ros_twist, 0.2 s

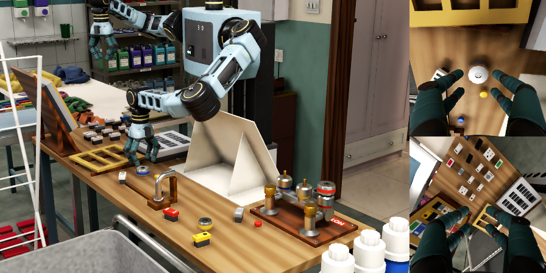R 321 -401 355, 0 0 -100, -71 71 0, 27, tips 19 -22 131, 19 22 131, -19 22 131, -19 -22 131. L 352 15 59, 0 0 -100, -98 -19 0, 49, tips 18 33 131, 19 -32 131, -19 -33 131, -19 32 131. Base. Camera 1011 1592 684, -47 -83 -31, -87 50 -1

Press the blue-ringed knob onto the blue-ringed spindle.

right_twist: {linear: {x: 0.000, y: 0.000, z: 0.000}, angular: {x: 0.00, y: 0.00, z: 0.00}}
right_gripper: {position: 0.027}
right_thumb: {thumb_x: 0.000, thumb_y: 0.000, thumb_z: 0.000}
right_index: {index_x: 0.000, index_y: 0.000, index_z: 0.000}
right_middle: {middle_x: 0.000, middle_y: 0.000, middle_z: 0.000}
right_ring: {ring_x: 0.000, ring_y: 0.000, ring_z: 0.000}
left_twist: {linear: {x: -0.001, y: -0.003, z: -0.045}, angular: {x: 0.00, y: 0.00, z: 0.00}}
left_gripper: {position: 0.048}
left_thumb: {thumb_x: 0.000, thumb_y: 0.000, thumb_z: 0.000}
left_index: {index_x: 0.000, index_y: 0.000, index_z: 0.000}
left_middle: {middle_x: 0.000, middle_y: 0.000, middle_z: 0.000}
left_ring: {ring_x: 0.000, ring_y: 0.000, ring_z: 0.000}
cmd_vel: {linear: {x: 0.000, y: 0.000}, angular: {z: 0.00}}
